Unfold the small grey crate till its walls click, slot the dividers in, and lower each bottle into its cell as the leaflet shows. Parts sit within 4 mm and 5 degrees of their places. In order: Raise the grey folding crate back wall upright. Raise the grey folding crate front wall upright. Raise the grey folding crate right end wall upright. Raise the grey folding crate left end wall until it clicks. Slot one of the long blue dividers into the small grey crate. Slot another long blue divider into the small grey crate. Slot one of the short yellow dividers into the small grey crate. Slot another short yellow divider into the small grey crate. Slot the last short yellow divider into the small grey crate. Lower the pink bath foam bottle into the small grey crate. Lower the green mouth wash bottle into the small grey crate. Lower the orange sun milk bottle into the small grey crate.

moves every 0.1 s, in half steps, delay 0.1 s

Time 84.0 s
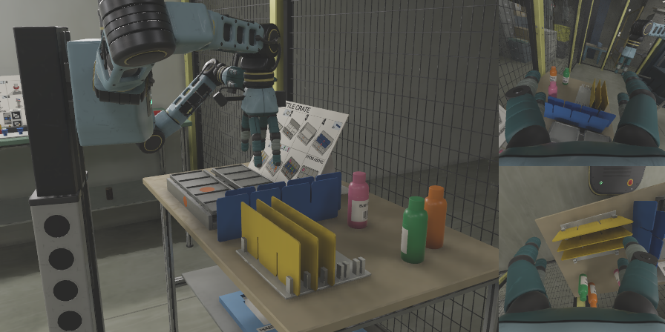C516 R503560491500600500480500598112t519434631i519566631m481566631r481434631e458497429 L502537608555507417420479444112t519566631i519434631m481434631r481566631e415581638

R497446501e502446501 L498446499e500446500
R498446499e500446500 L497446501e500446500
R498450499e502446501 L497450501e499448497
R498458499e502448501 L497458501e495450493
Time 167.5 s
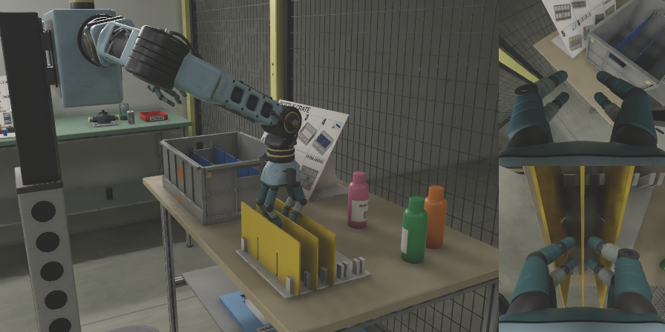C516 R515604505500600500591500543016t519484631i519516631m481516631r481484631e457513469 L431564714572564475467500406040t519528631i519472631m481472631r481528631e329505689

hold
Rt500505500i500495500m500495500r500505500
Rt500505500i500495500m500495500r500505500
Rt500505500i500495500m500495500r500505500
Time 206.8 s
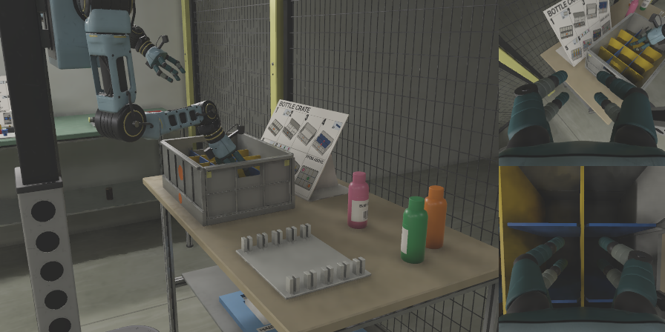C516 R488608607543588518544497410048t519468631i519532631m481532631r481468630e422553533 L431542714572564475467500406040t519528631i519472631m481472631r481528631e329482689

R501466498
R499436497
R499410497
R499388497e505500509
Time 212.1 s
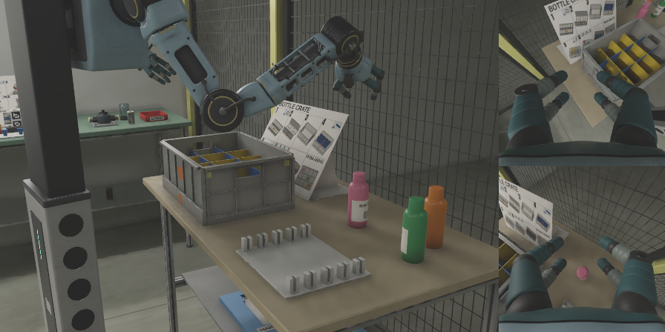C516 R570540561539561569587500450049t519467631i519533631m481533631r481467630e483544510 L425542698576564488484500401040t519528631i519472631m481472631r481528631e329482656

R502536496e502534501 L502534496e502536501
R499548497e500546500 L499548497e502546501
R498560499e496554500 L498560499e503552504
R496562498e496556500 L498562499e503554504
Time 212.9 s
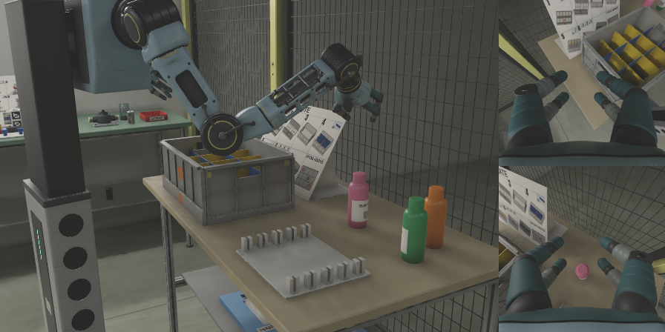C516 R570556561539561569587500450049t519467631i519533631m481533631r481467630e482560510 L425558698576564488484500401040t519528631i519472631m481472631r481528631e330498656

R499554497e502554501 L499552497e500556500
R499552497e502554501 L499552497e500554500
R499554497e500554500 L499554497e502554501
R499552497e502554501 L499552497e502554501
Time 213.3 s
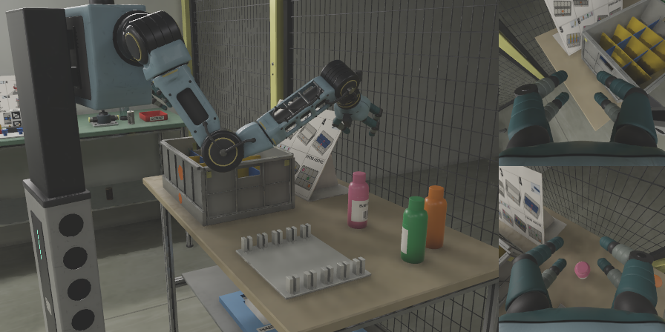C516 R570564560539561569587500450049t519467631i519533631m481533631r481467630e482567510 L425566698576564488484500401040t519528631i519472631m481472631r481528631e330505656

R499554497e500554500 L499552497e502556501
R499552497e502554501 L499550497e500554500
R499552497e502554501 L499550497e500554500
R499546497e504552500 L498546499e500554500
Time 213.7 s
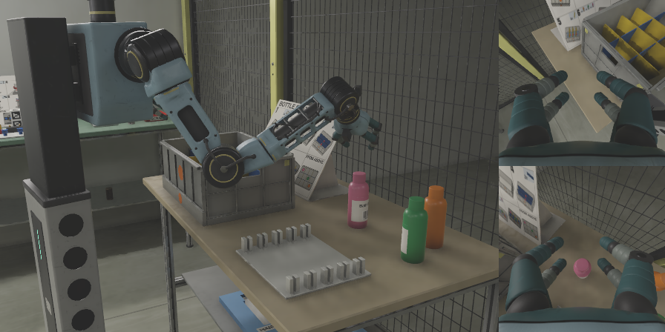C516 R570575560539561569587500450049t519467631i519533631m481533631r481467630e482578510 L425576698576564488484500401040t519528631i519472631m481472631r481528631e330516656

R499534497e506544501 L498534499e498548499
Re506528501
L499506497
R499502497
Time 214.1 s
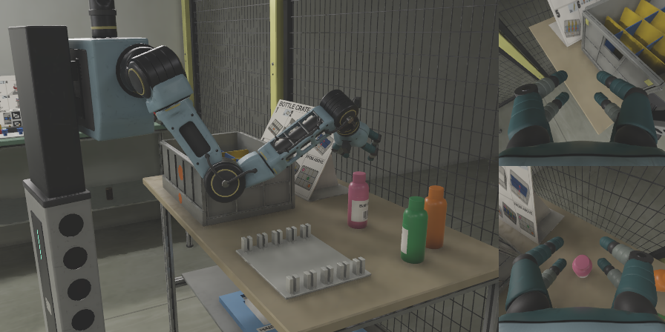C516 R570580560539561569587500450049t519467631i519533631m481533631r481467630e483584510 L425582698576564488484500401040t519528631i519472631m481472631r481528631e329522656

hold
hold
R502518505
R504536511
R505552513
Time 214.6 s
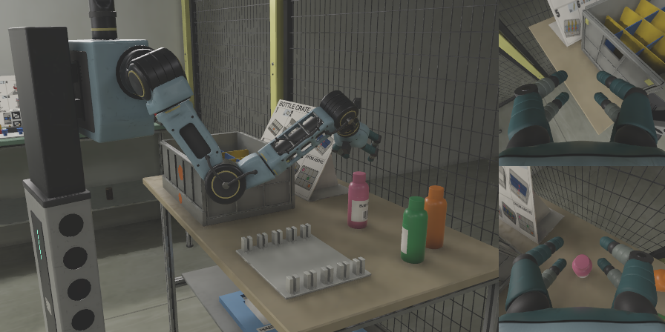C516 R570580560539561569587500450049t519467631i519533631m481533631r481467630e483584510 L425582698576564488484500401040t519528631i519472631m481472631r481528631e329522656

R506558512
R505554509501500498500
R505550507
R503534504
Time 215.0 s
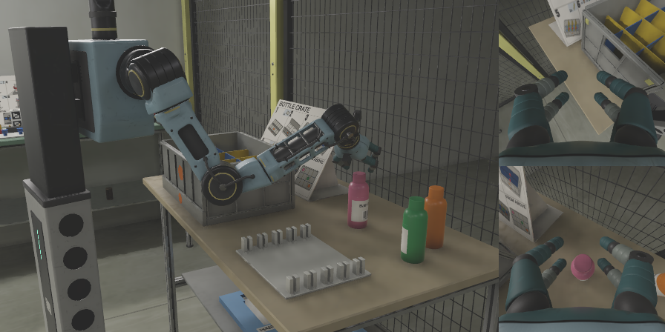C516 R571590563539560569587500451049t519467631i519533631m481533631r481467630e480585512 L425582698576564488484500401040t519528631i519472631m481472631r481528631e329522656

hold
hold
hold
hold
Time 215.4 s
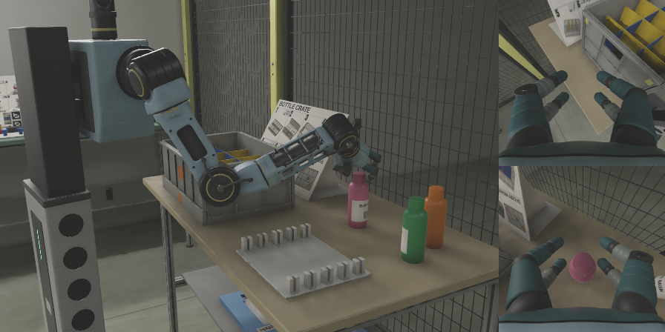C516 R572594564539560569587500451049t519467631i519533631m481533631r481467630e479586512 L425582698576564488484500401040t519528631i519472631m481472631r481528631e329522656

Rt500510500i500492500m500493501r500507501
Rm500487498r500513498
Ri500492501m500487498r500513498
Ri500495500m500487497r500513497
Rm500487496r500513496
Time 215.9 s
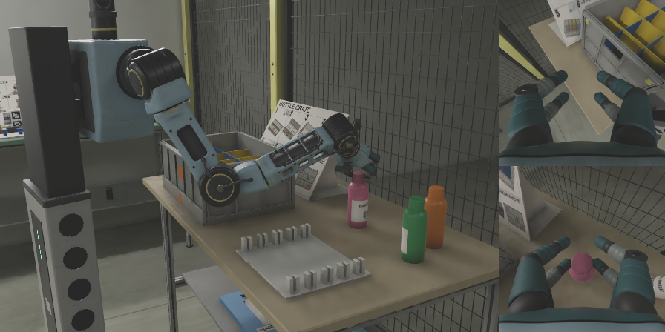C516 R572594564539560569587500451031t519477631i519524631m481523630r481478630e479586512 L425582698576564488484500401040t519528631i519472631m481472631r481528631e329522656

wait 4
R499494497
R499484497
R499466497
R498446499
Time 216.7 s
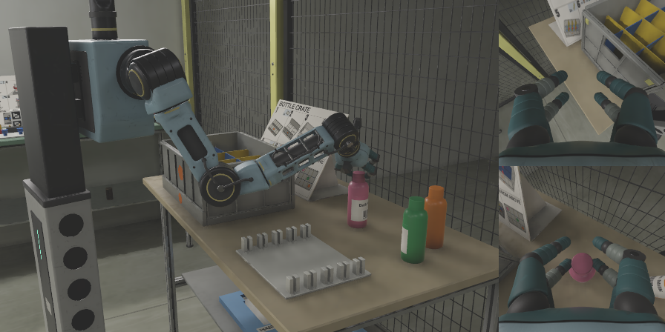C516 R572592564539560569587500451030t519477631i519523631m481523630r481478630e480585512 L425582698576564488484500401040t519528631i519472631m481472631r481528631e329522656

R498420499
R496400500
R494382504500498500500
R489374510
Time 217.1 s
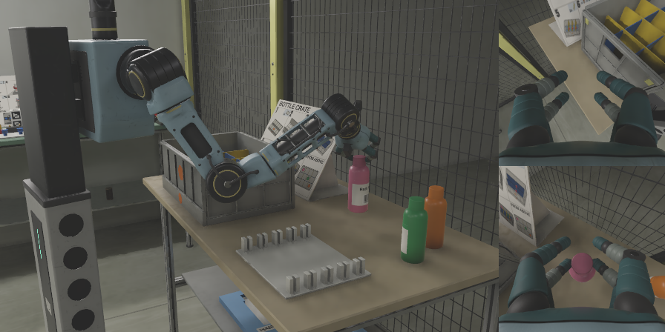C516 R572577564540560569587500451030t519477631i519523631m481523630r481478630e485582512 L425582698576564488484500401040t519528631i519472631m481472631r481528631e329522656

R478372523502496501500
R468376534502496501500
R453390551502494501500
R442406565500492500500
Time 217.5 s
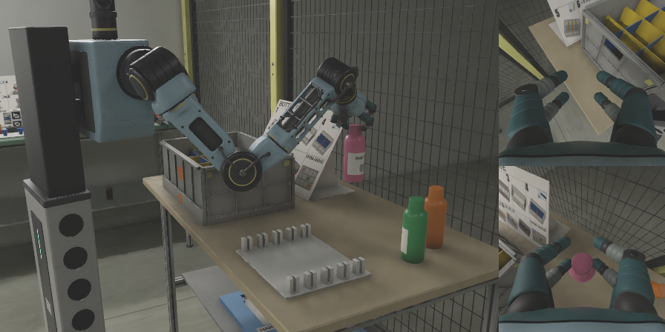C516 R567557569538560570588500452030t519477631i519523631m481523630r481478630e493576516 L425582698576564488484500401040t519528631i519472631m481472631r481528631e329522656

R428428581500490500500
R421446591500490500500
R414466596502488501500
R412480600502488501500
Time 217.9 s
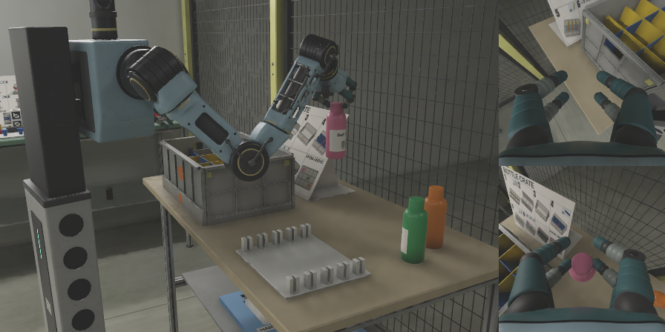C516 R555547584534561572590500457030t519477631i519523631m481523630r481478630e495574523 L425582698576564488484500401040t519528631i519472631m481472631r481528631e329522656

R408490602502488501500
R410494603500488500500
R408496604501488498500
R408496602503488499500
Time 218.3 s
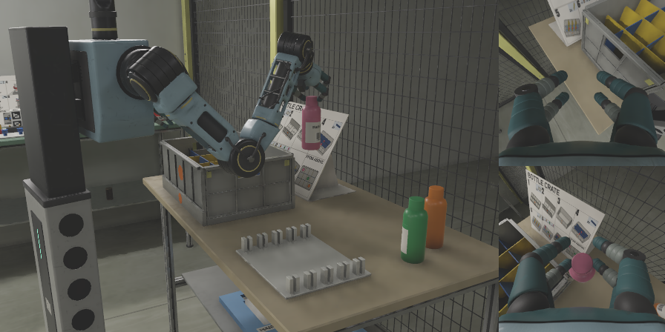C516 R540546602530561574593500463030t519477631i519523631m481523630r481478630e491575531 L425582698576564488484500401040t519528631i519472631m481472631r481528631e329522656

R408498602502488501500
R408498602502488501500
R408498602500486500500
R408496602502488501500
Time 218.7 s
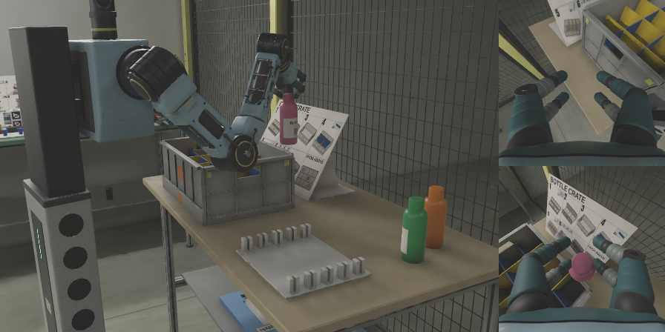C516 R527546618525561575595500468030t519477631i519523631m481523630r481478630e488575538 L425582698576564488484500401040t519528631i519472631m481472631r481528631e329522656

R410496603502488501500
R408498602502488501500
R408498602502488501500
R408498602500488500500
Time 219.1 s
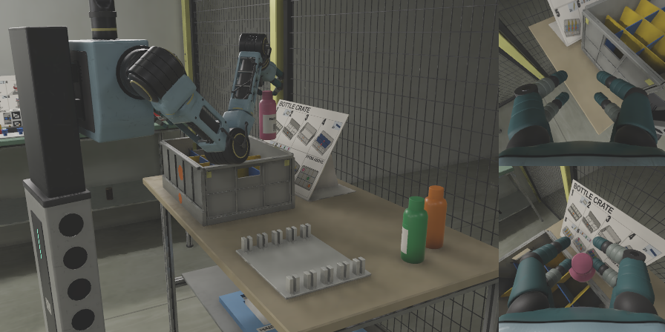C516 R510546638520561577597500475030t519477631i519523631m481523630r481478630e482572550 L425582698576564488484500401040t519528631i519472631m481472631r481528631e329522656

R408498602501488498500e488466548
R410498603503488499500e505458540
R415506599502488501500e513456533
R420516592502488501500e512456530
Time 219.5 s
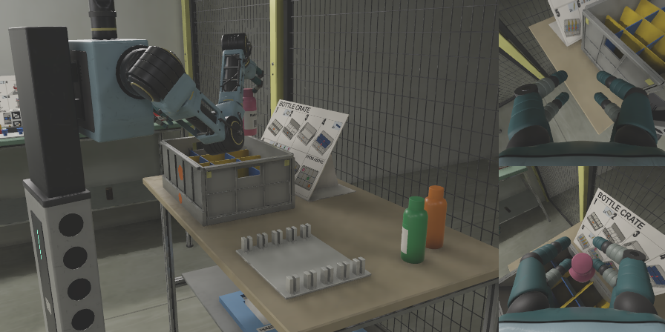C516 R494546656515561578598500481030t519477631i519523631m481523630r481478630e481566557 L425582698576564488484500401040t519528631i519472631m481472631r481528631e329522656

R429530579502490501500e508466524
R442542565502492501500e508474515
R459548544502494501500e504490506
R474548527
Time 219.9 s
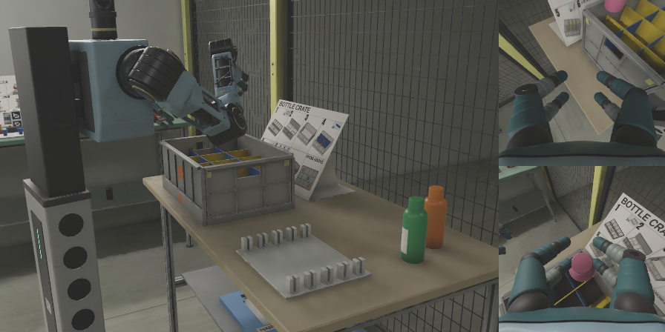C516 R483552669511560579599500486030t519477631i519523631m481523630r481478630e482561561 L425582698576564488484500401040t519528631i519472631m481472631r481528631e329522656

R488540512
R496528503
R499514497
hold
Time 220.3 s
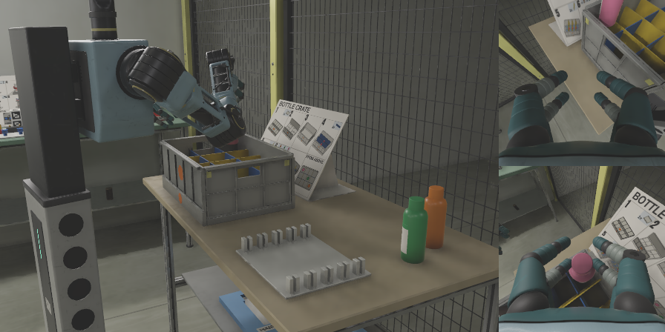C516 R482558671510560579599500487030t519477631i519523631m481523630r481478630e481562560 L425582698576564488484500401040t519528631i519472631m481472631r481528631e329522656

hold
hold
hold
hold
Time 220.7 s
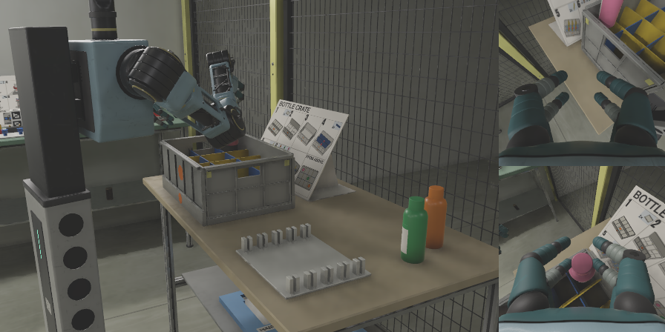C516 R482559671510560579599500487030t519477631i519523631m481523630r481478630e481563560 L425582698576564488484500401040t519528631i519472631m481472631r481528631e329522656

hold
R500496496
hold
hold
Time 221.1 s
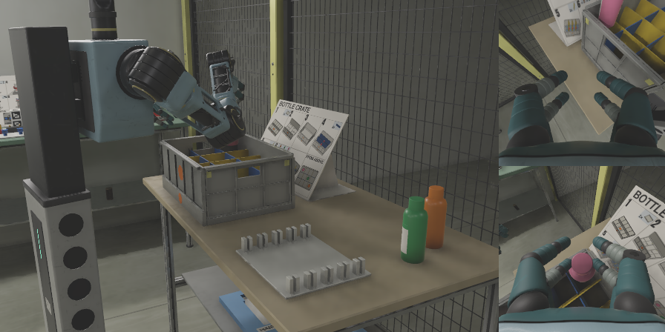C516 R482558671510560579599500487030t519477631i519523631m481523630r481478630e481563560 L425582698576564488484500401040t519528631i519472631m481472631r481528631e329522656

R502514496
R501534498
R501558498
R501572498
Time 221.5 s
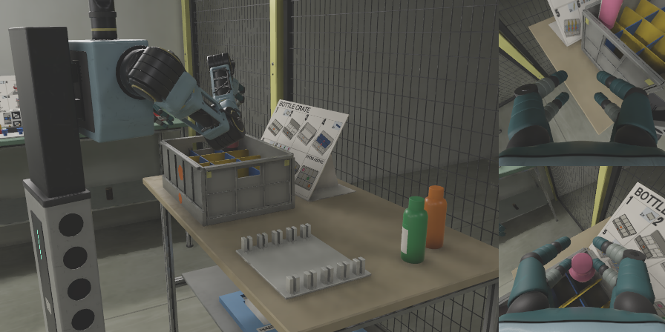C516 R482563671510560579599500487030t519477631i519523631m481523630r481478630e481565559 L425582698576564488484500401040t519528631i519472631m481472631r481528631e329522656

R500584496
R500590496
R498590495e491528478
R498586495e492522480
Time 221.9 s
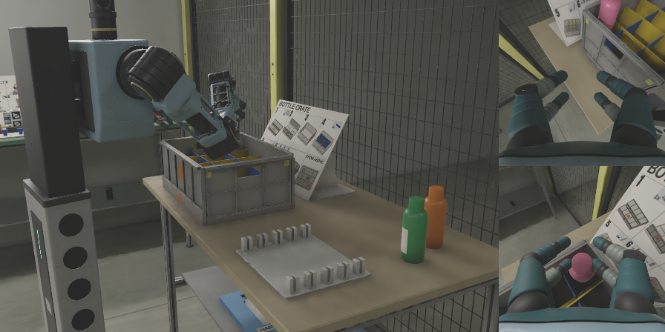C516 R482578671510560579599500487030t519477631i519523631m481523630r481478630e478570555 L425582698576564488484500401040t519528631i519472631m481472631r481528631e329522656

R498574495
R500560496
R500546496
R500534496
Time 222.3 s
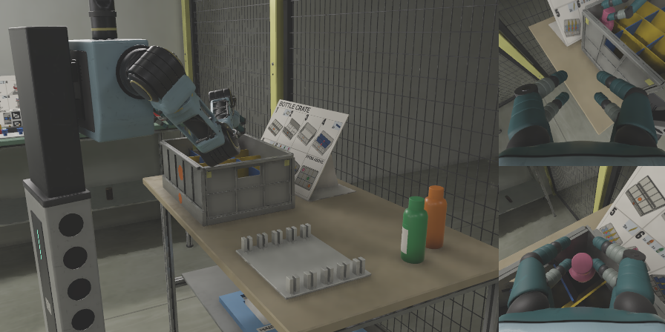C516 R482590671510560579599500487030t519477631i519523631m481523630r481478630e477573552 L425582698576564488484500401040t519528631i519472631m481472631r481528631e329522656

R500520496
hold
hold
hold
R499500497m500494498r500506498
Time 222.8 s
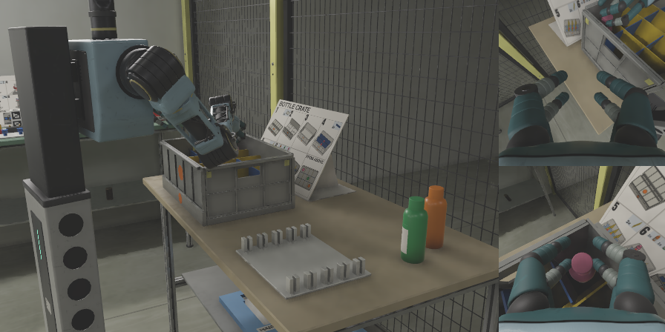C516 R482592671510560579599500487030t519477631i519523631m481523630r481478630e476574551 L425582698576564488484500401040t519528631i519472631m481472631r481528631e329522656

Rm500501500r500501500
Rt500498500i500502500m500502500r500498500
Rt500496500i500504500m500503500r500496500
hold
Rr500499500
Rt500498500i500502500r500499501
Rm500501501r500499501
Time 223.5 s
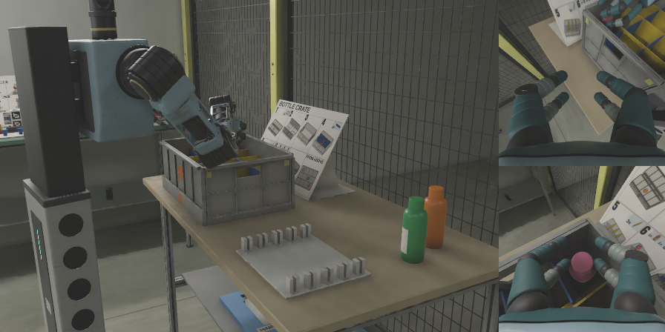C516 R482592671510560579599500487039t519472631i519527631m481526630r481474630e476574551 L425582698576564488484500401040t519528631i519472631m481472631r481528631e329522656

R499486497r500498501
R499466497m500501501
R506442487
R518428471500504500500
R536436444500508500500
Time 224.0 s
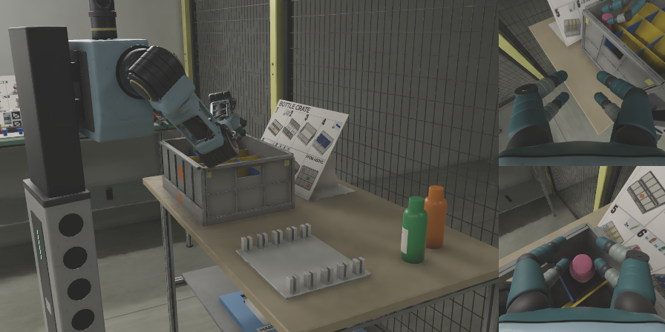C516 R483587670510560579599500487040t519472631i519528631m481528631r481473631e478573552 L425582698576564488484500401040t519528631i519472631m481472631r481528631e329522656

R553460417499512502500e534516448
R567482397497516501500e537524427
R575494385497518501500r500499500e535526415
R576500384497518501500e529524412
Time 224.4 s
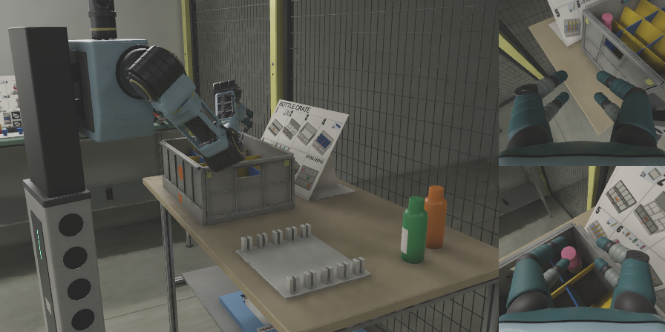C516 R492580657515561578598501480040t519472631i519528631m481528631r481473631e484576541 L425582698576564488484500401040t519528631i519472631m481472631r481528631e329522656

R577500382497518501500e526520410
R576502384497518501500e522514408
R579500383497518501500e520510408
R579502383497518501500e516504408
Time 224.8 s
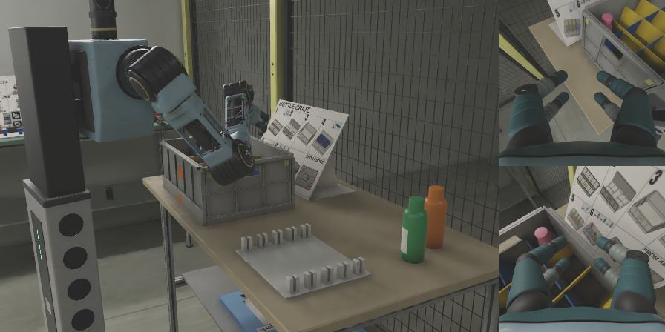C516 R505580638523561576595501470040t519472631i519528631m481528631r481472631e487579525 L425582698576564488484500401040t519528631i519472631m481472631r481528631e329522656

R577500382497520501500e514500407
R577500382497520501500
R577500382497520501500
R577500382497518501500
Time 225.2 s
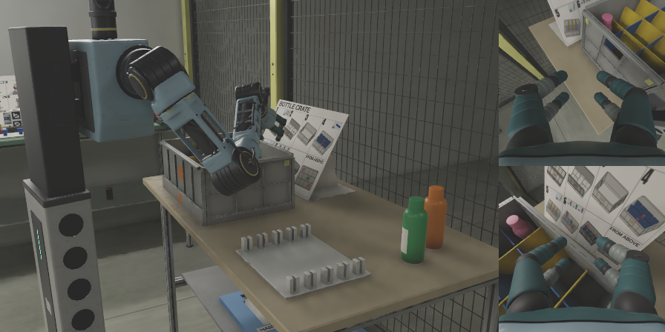C516 R518580618530562572592502460040t519472631i519528631m481528631r481472631e489579509 L425582698576564488484500401040t519528631i519472631m481472631r481528631e329522656

R577500382497518501500
R579500383497518501500
R579500383497518501500
R579500383497520501500e497466414
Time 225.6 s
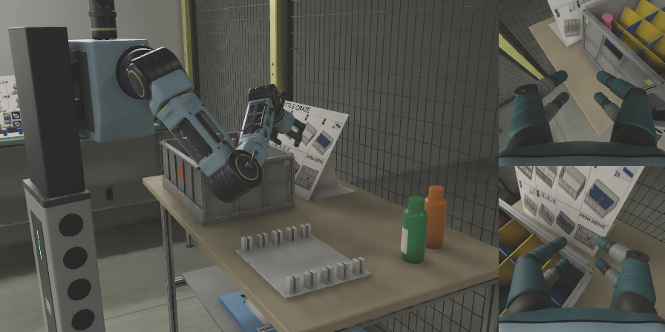C516 R531580599537563568587502451040t519472631i519528631m481528631r481472631e489576493 L425582698576564488484500401040t519528631i519472631m481472631r481528631e329522656

R577500382497520501500
R577500382496520500500
R577500382496518500500
R577500382497518501500
